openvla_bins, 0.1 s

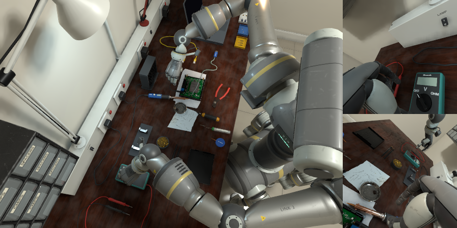R 23 -158 984, 1 44 90, -38 83 -41, 13, tips 13 21 104, 13 57 105, 5 37 62, -8 34 56, -18 32 50. L -159 242 818, 2 44 90, 89 -42 19, 38, tips 13 -5 105, 13 -74 105, 5 -37 62, -8 -34 56, -18 -33 50. Camera 945, -1 -44 -90

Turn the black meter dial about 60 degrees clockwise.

131 129 137 129 126 122 15 127 117 132 126 140 132 129 128 130 129 128 130 128 129 129 127 132 136 128 128 128 121 128 128 128 128 128 128 128 128 128 128 128 128 128 128 128
